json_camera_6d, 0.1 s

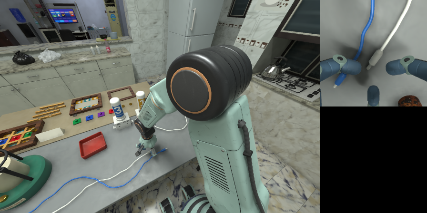R -64 256 645, 1 73 68, -54 -57 62, 38, tips 0 -27 133, 23 14 133, -24 13 132. Base. Camera 678, 0 -73 -68
{"arm": {"position": [-0.064, 0.256, 0.645], "rotation": [-0.841, 0.373, -0.393, -0.542, -0.568, 0.620], "gripper": 0.038, "thumb": [0.000, -0.027, 0.133], "index": [0.023, 0.014, 0.133], "middle": [-0.024, 0.013, 0.132]}, "base": [0.000, 0.000, 0.000]}

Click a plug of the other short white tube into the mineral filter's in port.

{"arm": {"position": [-0.068, 0.262, 0.652], "rotation": [-0.831, 0.383, -0.403, -0.556, -0.561, 0.613], "gripper": 0.038, "thumb": [0.000, -0.028, 0.132], "index": [0.024, 0.014, 0.132], "middle": [-0.023, 0.013, 0.132]}, "base": [0.000, 0.000, 0.000]}
